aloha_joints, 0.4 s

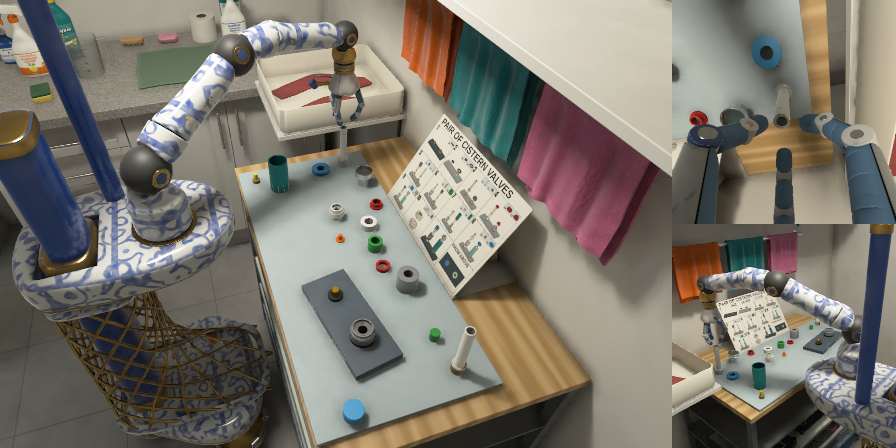R joints -35 55 -27 50 21 79 -33, 620 251 1031, 0 -1 -100, 66 75 -1, 38, tips 0 -27 146, 24 13 146, -23 13 146. Torso joints 586. Base. Camera 195 -955 1815, 23 68 -70, 95 -31 0
[-0.617, 0.964, -0.467, 0.870, 0.375, 1.377, -0.584, 0.27, 0.000, -0.027, 0.146, 0.024, 0.013, 0.146, -0.023, 0.013, 0.146, 0.586, 0.000, 0.000, 0.000]

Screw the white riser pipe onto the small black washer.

[-0.622, 0.971, -0.455, 0.936, 0.375, 1.305, -0.605, 0.27, 0.000, -0.027, 0.147, 0.024, 0.013, 0.146, -0.023, 0.014, 0.146, 0.586, 0.000, 0.000, 0.000]
